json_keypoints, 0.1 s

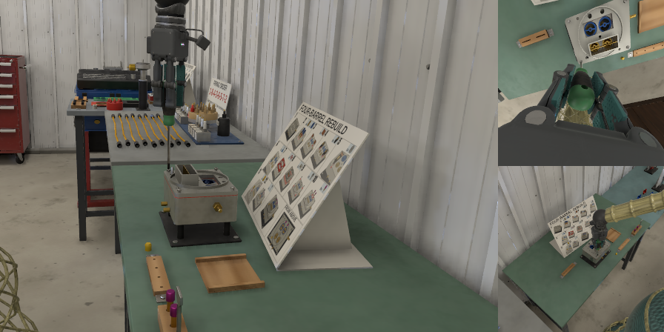R 594 134 279, -1 -1 -100, -5 -100 1, 31. Base. Camera 1010 -857 413, -21 94 -26, 97 24 6
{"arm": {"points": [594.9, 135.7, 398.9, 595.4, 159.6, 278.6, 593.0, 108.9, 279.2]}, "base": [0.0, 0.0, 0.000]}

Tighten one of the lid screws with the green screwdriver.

{"arm": {"points": [595.5, 135.0, 399.8, 590.6, 142.9, 279.7, 598.1, 124.3, 279.9]}, "base": [0.1, 0.0, 0.000]}
